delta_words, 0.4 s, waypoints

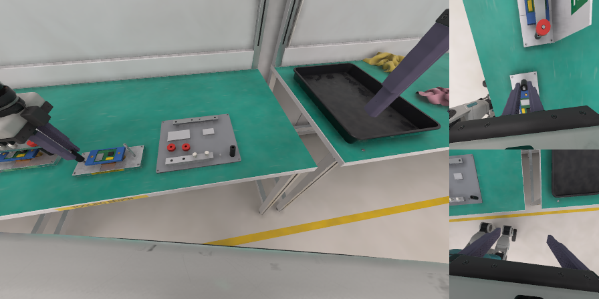R 317 158 198, 0 100 0, 100 0 -6, 128. L -471 376 263, 0 100 0, -16 0 99, 19. Base. Camera 443, 0 81 59, 100 0 0

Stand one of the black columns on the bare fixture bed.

R left 1 L down 17 tipaway 0 close 19 B500500500
